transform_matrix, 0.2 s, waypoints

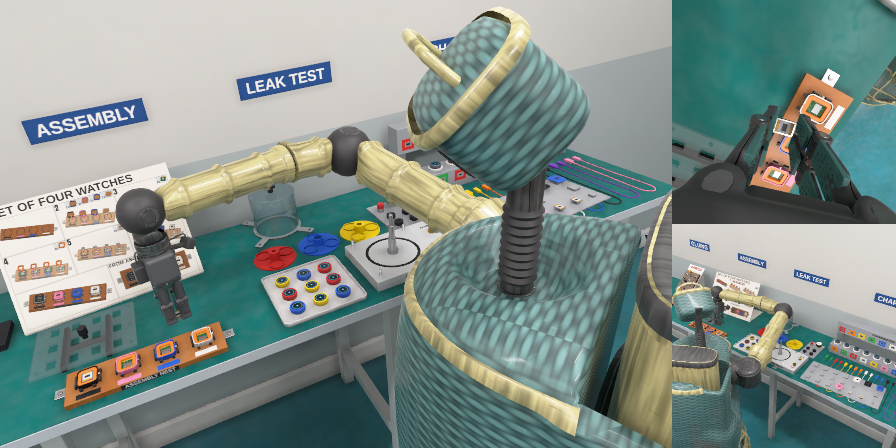R 702 106 860, 0 0 -100, -94 33 1, 26. Base. Camera -89 484 1459, 57 -66 -49, -79 -60 -11
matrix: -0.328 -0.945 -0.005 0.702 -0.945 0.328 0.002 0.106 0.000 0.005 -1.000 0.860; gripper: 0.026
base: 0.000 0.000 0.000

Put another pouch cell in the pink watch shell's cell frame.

matrix: -0.362 -0.932 -0.006 0.706 -0.932 0.362 0.003 0.131 0.000 0.006 -1.000 0.857; gripper: 0.022
base: 0.000 0.000 0.001
